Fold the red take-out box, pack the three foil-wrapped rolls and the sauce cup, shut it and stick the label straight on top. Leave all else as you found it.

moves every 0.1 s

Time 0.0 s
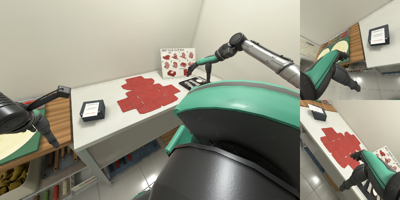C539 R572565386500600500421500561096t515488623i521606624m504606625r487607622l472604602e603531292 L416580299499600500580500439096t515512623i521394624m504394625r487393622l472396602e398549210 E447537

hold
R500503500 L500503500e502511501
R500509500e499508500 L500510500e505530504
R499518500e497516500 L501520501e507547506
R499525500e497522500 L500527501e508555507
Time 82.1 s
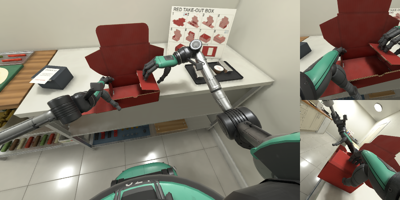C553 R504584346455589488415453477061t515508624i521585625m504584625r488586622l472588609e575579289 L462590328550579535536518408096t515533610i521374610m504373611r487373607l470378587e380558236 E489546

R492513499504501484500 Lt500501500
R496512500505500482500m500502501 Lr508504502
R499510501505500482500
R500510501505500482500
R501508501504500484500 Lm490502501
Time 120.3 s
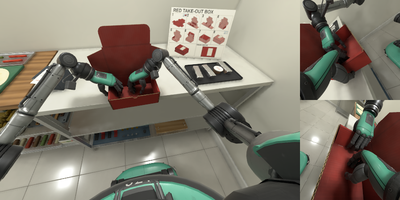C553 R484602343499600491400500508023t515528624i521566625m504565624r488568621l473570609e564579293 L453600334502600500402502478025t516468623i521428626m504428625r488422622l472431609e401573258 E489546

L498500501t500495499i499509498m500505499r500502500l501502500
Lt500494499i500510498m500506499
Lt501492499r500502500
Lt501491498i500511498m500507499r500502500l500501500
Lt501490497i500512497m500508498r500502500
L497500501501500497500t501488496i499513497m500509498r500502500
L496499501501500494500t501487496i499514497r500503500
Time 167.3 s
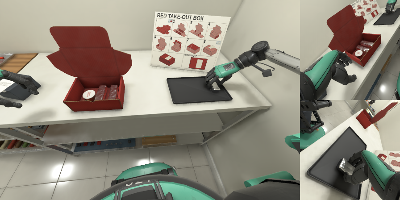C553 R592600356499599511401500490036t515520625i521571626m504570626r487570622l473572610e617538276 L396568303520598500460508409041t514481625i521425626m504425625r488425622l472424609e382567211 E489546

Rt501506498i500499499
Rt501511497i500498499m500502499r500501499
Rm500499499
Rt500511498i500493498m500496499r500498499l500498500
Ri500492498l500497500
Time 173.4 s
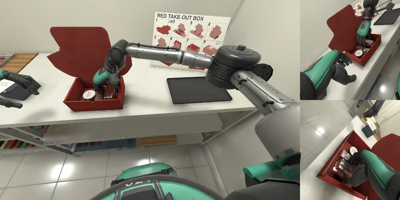C553 R452591334505599511400505492049t515514624i521579625m504579625r488580622l473581610e555540311 L396569303520598500460508409041t514481625i521425626m504425625r488425622l472424609e382567211 E489546

R507466497t500506500i500495500m500492500r500495500l500493500
R513461494500501500500m500495500r500495500l500491500
R526463492499503501500t500504500i500495500m500495500r500495500l500497500e528482499
R538469493498506501500t500504500i500495500m500496500r500495500l500497500
R550479498497509503500l500498500
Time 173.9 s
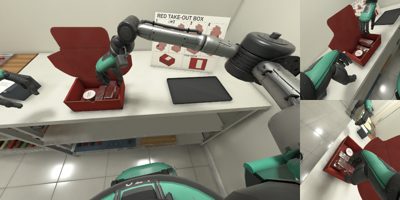C553 R464574332503599510400504498034t515521624i521571625m504571625r488572622l473574610e566532311 L396569303520598500460508409041t514481625i521425626m504425625r488425622l472424609e383567211 E489546

R558488501495511504500t500504500r500497500
R563494504494513504500i500498500e561501478
R563496505494514504500t500501500i500499500
R563497505495514504500t500502500i500499500m500499500
R564497505495514503500t499500500m500500501
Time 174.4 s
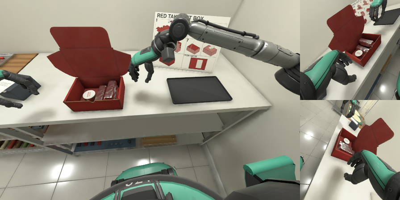C553 R495571333496600502402496521029t515525624i521569625m504569625r488570622l473572610e595533299 L396569303520598500460508409041t514481625i521425626m504425625r488425622l472424609e382567211 E489546

R564496504494514504500m500500501
R564497505494515504500i500501500m500501500
R564497505494515504500m500500499
R563497505495514504500
R562497504495513504500t501500500
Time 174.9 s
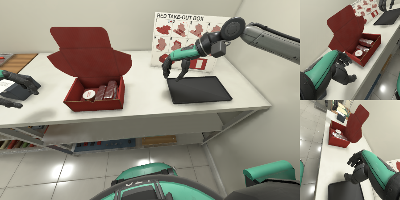C553 R527569335488599494411492545030t514524624i521570625m504569625r488570622l473572610e617532277 L396569303520598500460508409041t514481625i521425626m504425625r488425622l472424609e382567211 E489546

R558497504495513503500
R547497504496511503500
R534498503497507502500
R518499502498504501500
hold
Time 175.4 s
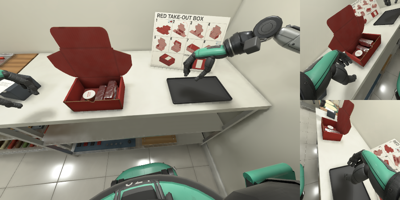C553 R545568337483598491419491558030t515524624i521570625m504569625r488570622l473572610e624529262 L396569303520598500460508409041t514481625i521425626m504425625r488425622l472424609e382567211 E489546

R500500500
hold
hold
B499504499
B498510498
B496519496
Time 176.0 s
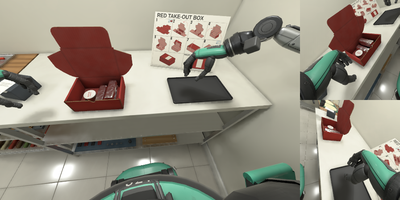C553 R545568337483598491419491558030t515524624i521570625m504569625r488570622l473572610e623529262 L396568303520598500460508409041t514481625i521425626m504425625r488425622l472424609e382567211 E489546

B494527495
B492534493
B491540492
B490545491
B489549490
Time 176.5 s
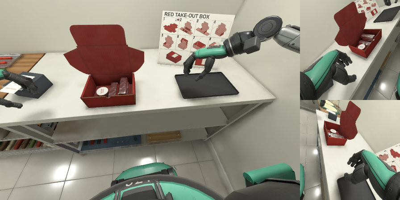C553 R545568337483598491419491558030t515524624i521570625m504569625r488570622l473572610e625529263 L396569303520598500460508409041t514481625i521425626m504425625r488425622l472424609e384567212 E489546

B488552489
B488554489
B488555489
B488554489
B488553489
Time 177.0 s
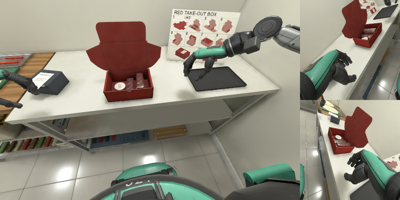C553 R545568337483598491419491558030t515524624i521570625m504569625r488570622l473572610e626529263 L396569303520598500460508409041t514481625i521425626m504425625r488425622l472424609e385567212 E489546

B489550490
B490545491
B491540492
B492534493
B493527495
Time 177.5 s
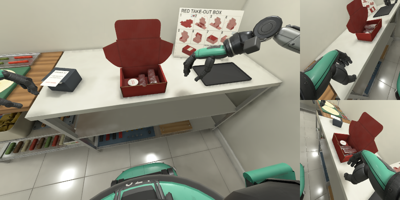C553 R545568337483598491419491558030t515524624i521570625m504569625r488570622l473572610e625529263 L396569303520598500460508409041t514481625i521425626m504425625r488425622l472424609e384567212 E489546

B495519496
B497511498
hold
hold
hold
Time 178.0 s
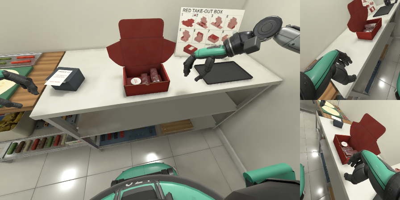C553 R545568337483598491419491558030t515524624i521570625m504569625r488570622l473572610e623529261 L396569303520598500460508409041t514481625i521425626m504425625r488425622l472424609e382567211 E489546

hold
hold
hold
E502489
E506470
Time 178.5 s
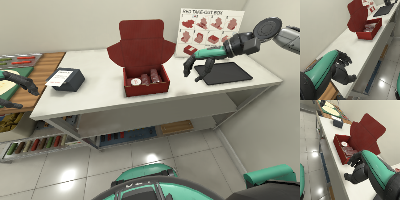C552 R545568336483598491419491558030t515524624i521570625m504569625r488570622l473572610e624530261 L396569303520598500460508409041t514481625i521425626m504425625r488425622l472424609e382567212 E490545

E509454
E509455
hold
hold
hold
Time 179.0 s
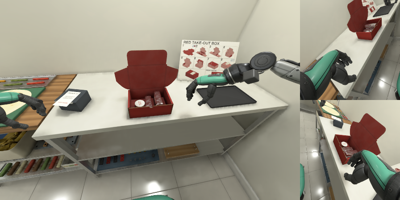C542 R549571332483598492421491561030t515524624i521570625m504569625r488570622l473572610e625533254 L399572304520598500457508410041t514481625i521425626m504425625r488425622l472424609e382570213 E492535

hold
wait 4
R499500500
R497499500500498499500
R494499499500497498500
R492498499501496498500
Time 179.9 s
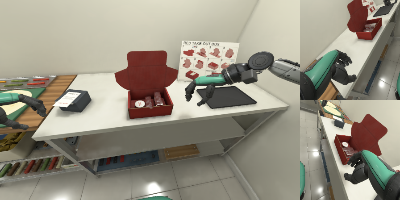C542 R548571332484598491419492559030t515524624i521570625m504569625r488570622l473572610e624533255 L399572304520598499457508410041t514481625i521425626m504425625r488425622l472424609e382571213 E492535

R490498499501496498500e496506509
R488498499501495498500e495510511
R488499499500495498500e495515512
R489497500501496498500e495515511
R491498499501497499500e495517509
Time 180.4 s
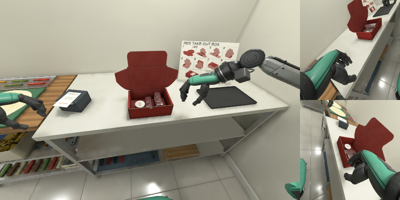C542 R542571332488599492415494552030t515524624i521570625m504569625r488570622l473572610e622539261 L399572304520598500457508410041t514481625i521425626m504425625r488425622l472424609e382570213 E492535

R493498499501498500500e495520507
R497498500500499501500e496522503
R501499501500501502500e495524501
R505499502500502502500e496524498
R509501501500504502500e496523496
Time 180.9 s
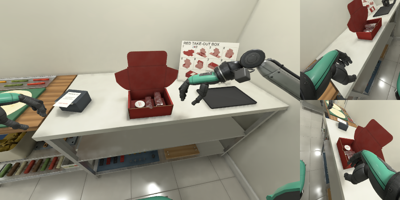C542 R542570332486599492415492553030t515524624i521570625m504569625r488570622l473572610e620550262 L399573304520598499457508410041t514481625i521425626m504425625r488425622l472424609e382571213 E492535

R512502501499505502500e497521493
R514503501499505501500e497519492
R514502501499505501500e497515493
R512503500499504501500e498512493
R509502499499503501500e499509494
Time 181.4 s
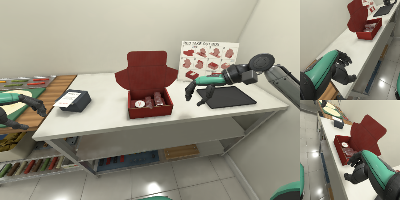C542 R548572332482598492420491560030t515524624i521570625m504569625r488570622l473572610e619559259 L399572304520598500457508410041t514481625i521425626m504425625r488425622l472424609e382571213 E492535

R506501500e499505497
R503501500500501499500
hold
hold
hold
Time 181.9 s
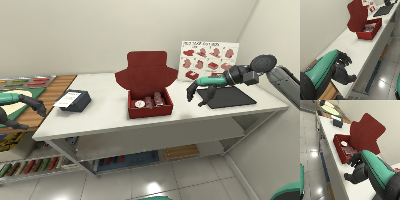C542 R550572332483598492421491561030t515524624i521570625m504569625r488570622l473572610e618560258 L399573304520598499457508410041t514481625i521425626m504425625r488425622l472424609e382571213 E492535

R505497514496505506500t500501500r500498500l500498500 L509498513498497495500t501493499i500505500m500505500r500505500l500504500
R510495530491511512500t500505499i500498500m500499500 L519496528497493489500
R515494544487516517500t500502500 L528494541496490485500i500506500m500505500r500505500l500505500
R517494550486518519500t500502500i500499500 L532494547495489483500i500502500m500501500r500504500l500504500
R518493551485520519500t500506499i500497499m500498500 L534493549495488482500t501485496i500509498m500504499
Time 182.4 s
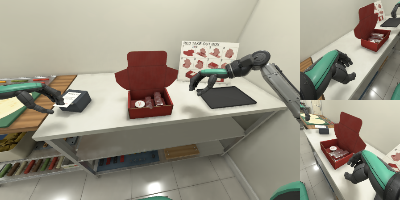C542 R555569350457588481440487579026t515527624i521568625m504568625r488568622l473570610e613563265 L411571321540591497471510405028t516474624i521431626m504431625r488431622l472429609e380567223 E492535

R517492551485520520500t499500500i500499500m500501500 L534493549495488481500t500499500i500502500m500501500
R515493550486520519500t500504499i500497500m500499500 L534494549496488481500t501487497i500509498m500505499
R511494548487519518500t500496501i500501501 L535494549496488481500t499507502i500497501m500500501
R503496542488517516500 L535494548496488481500
R494498536490515514500 L534494546495488482500
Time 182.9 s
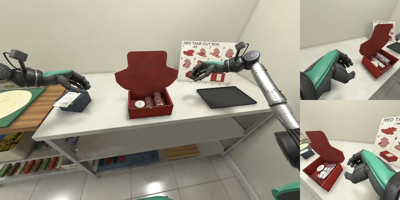C542 R558566373426565481471495596025t515527624i521567626m504567625r488568622l473570610e603564279 L429568345568573502495507400023t515472624i521434625m504433625r488433622l472430609e388571244 E492535

R485500529492512511500 L531496543496489483500
R480500524494510509500 L527497540497490485500
R482500518495508507500 L523499535497491487500
R487500513496506505500 L519500531497492489500
R493500507 L515500524498494491500
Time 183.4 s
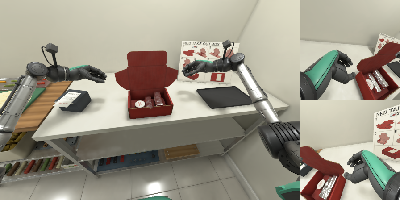C542 R550565383416553486485502599026t515526624i521567626m504567625r488568622l473570610e596565285 L441567364582556509511500401025t515473624i521433625m504433626r488433622l472430609e399574258 E492535

R497500502 L510500517499495494500
L505499509
L502499503
hold
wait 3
L499499499
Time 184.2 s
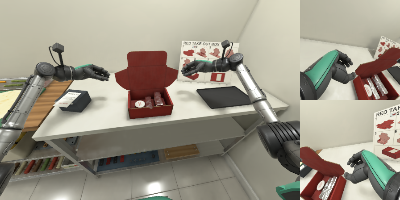C542 R550565384416553487485502599026t515526624i521567626m504567625r488568622l473570610e595565286 L444566368584553512514499401025t515473624i521433625m504433626r488433622l472430609e402575261 E492535

hold
L499500500
hold
hold
R492500501 L507499503
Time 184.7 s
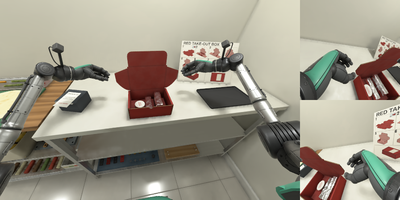C542 R550566384416553487485502599026t515526624i521567626m504567625r488568622l473570610e595565286 L443567368584553512514499401025t515473624i521433625m504433626r488433622l472430609e402575261 E492535

R483500501 L515499506
R476499500 L522500507
R475499499501501500500 L524500506
R478499498 L522499503
R483500497t500503500i500496500m500498501r500497500l500497500 L517499502t500497500i500503500m500503500r500503500l500503500
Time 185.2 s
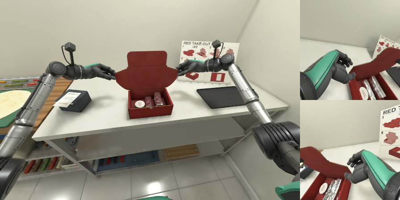C542 R539566384416553487486501599026t515526624i521567626m504567625r488568622l473570610e593568286 L453566370584553512514499401025t515473624i521433625m504433626r488433622l472430609e406575264 E492535

R491499498t500505500i500494500m500496501r500495500l500495500 L509500501t500495500i500505500m500506500r500505500l500505500
R496500499t500505500i500494500m500495500r500495500l500495500 Li500506500r500505500l500505500
Rt500505500i500494500m500494500r500495500l500494500 Lt500496500i500506500m500506500r500505500l500506500
Rt500505500i500494500m500494500r500495500l500494500 Lt500496500i500506500m500506500r500505500l500506500
Ri500494500m500495500r500495500l500494500 Li500506500m500506500r500505500l500506500
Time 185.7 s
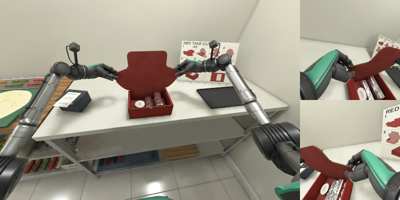C542 R537566383416553488486501599012t515533625i521559626m504560626r488561622l472563610e592568286 L455567371584553512515499401012t515468624i521441626m504441626r488440622l472438609e407575265 E492535

Rt500505500i500493500m500494500r500495500l500494499 Lt500496500i500506499m500506499r500505500l500506500
Rt500505500i500493500m500494500r500495500l500494499 Lt500496500i500506499m500506499r500505500l500506500
Rt500505500m500494500r500495500l500494500 Lt500496500i500505500m500505500r500506500l500506500
Ri500497499m500495499r500495500 Lt500496500r500505500
Rt500508497i499494498m500498499r500492500l500494500 Lt500497499i500501499m500500499r500506500l500505500
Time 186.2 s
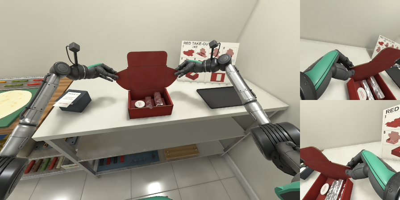C542 R537566383416553488486501599000t515537625i521552626m504553626r488553622l472554609e592568286 L455567371584553512515499401001t515463625i521448626m504448626r488448622l472447610e407575265 E492535

Rt501516493i499490496m501497497 L501499499t501489496i499505497m500502498
Rt502523490i499487495m501496497r500496498 Lt502481492i499508495m500504497
Ri499488495r501495498 Lt502480492i499510495m501506497r500504498
R500499499499502500500i498488495 L500500499500498500500i499511495
R501499495499512500500r501496498 L501500496500488500500m501506497r501504498
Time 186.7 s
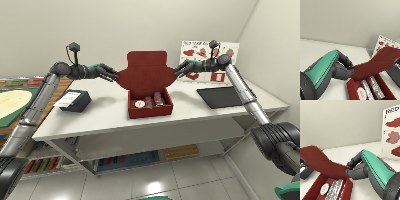C542 R537566383416553488487501599000t515538624i522551626m505552624r487550623l472549609e593568286 L455567371584553513515499401000t515461624i520448625m504448625r487452622l472450610e407575264 E492535

R500500490500523500500 L503500491499478500500
R498500483500530500500r501495498 L507500484499471500500
R495500479500532500500 L511500482499468500500
R492501477500532500500 L514500482500468500500
R489501478500530501500 L517500483500470499500
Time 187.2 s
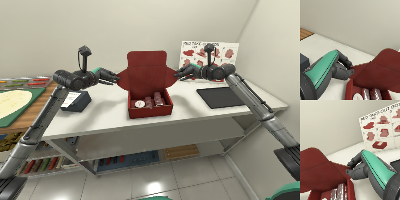C542 R536565378421554529535501594000t515539624i521551626m505552624r487550623l472549609e604572271 L457566366567554550560500420000t515461624i520448624m505448625r488451622l472450610e408584256 E492535

R486501479499527501500 L519500484500474499500
R484500481499524501500 L521500486499477499500
R483500484500520500500 L522500489499480499500r500502499
R482500486500517500500i499486494m500498499 L523500491500483500500
R480500489500513500500e478510512 L522500495500488500500
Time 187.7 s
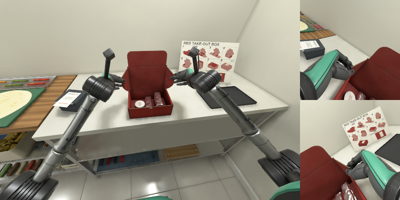C542 R530565369438554558568500573000t516539624i521553626m505551624r488547622l472549609e596582270 L465565359543554573586499450000t516461624i519447625m505448624r488453621l472450610e423590259 E492535

R479500492499509501500 L522500498500491500500e516496514
R480500495499506500500 L519500501499494500500e510492515
R482500497499504500500m500499500 L517501502499496500500e507492513
R486500499 L512501502t498480492e505495508
Rt498520492
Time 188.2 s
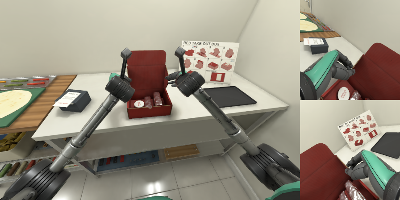C542 R524565367447554565578501563001t518539624i522557627m504553625r488545621l472549609e587584275 L471565359533553578592500461002t518463625i519445625m505447625r488454620l472450610e428587265 E492535

L506502501
hold
Lt496479491i501514495m500505498
Rt497518493i498483494 Lt496481492i501513495
R496501500500496500500t498508497i499492497m500499499 L503502501t498491497i501506498m500502499
R498500499500495500500t500499500i500500499m500501500 L501501500500504499500t500501500i499500500m500500499
